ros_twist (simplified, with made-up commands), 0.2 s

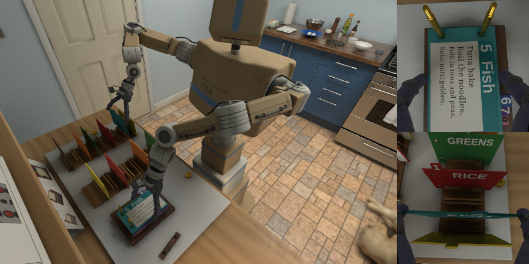R 418 -367 140, 57 0 -82, 0 -100 0, 126, tips 0 -84 140, 0 84 140. L 588 83 65, 47 0 -88, 0 -100 0, 101, tips 0 60 146, 0 -58 146. Base. Camera 743 479 786, -55 -50 -67, -70 72 4

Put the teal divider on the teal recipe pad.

right_twist: {linear: {x: 0.002, y: -0.005, z: 0.181}, angular: {x: 0.00, y: 0.00, z: 0.00}}
right_gripper: {position: 0.126}
right_thumb: {thumb_x: 0.000, thumb_y: 0.000, thumb_z: 0.000}
right_index: {index_x: 0.000, index_y: 0.000, index_z: 0.000}
left_twist: {linear: {x: -0.004, y: 0.002, z: 0.117}, angular: {x: 0.00, y: 0.00, z: 0.00}}
left_gripper: {position: 0.123}
left_thumb: {thumb_x: 0.000, thumb_y: 0.058, thumb_z: 0.000}
left_index: {index_x: 0.000, index_y: -0.068, index_z: 0.000}
cmd_vel: {linear: {x: 0.000, y: 0.000}, angular: {z: 0.00}}
